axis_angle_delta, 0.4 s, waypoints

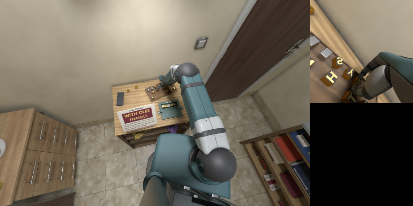R 649 280 29, 8 -9 -99, 83 55 2, 9, tips 15 30 124, 15 65 126, 6 44 74. Base. Head 14 63. Camera 1 188 950, 44 11 -89, 24 -97 0

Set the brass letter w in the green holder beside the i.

position: 0.0 0.0 0.6; rotation: 0.28 -0.93 -0.25 0.1; gripper: 0.0; thumb: 0.1 0.8 -0.2; index: 0.1 -0.9 -0.3; middle: 0.0 0.0 -0.5
base: 0.0 0.0 0.0
head: -0.1 -0.1
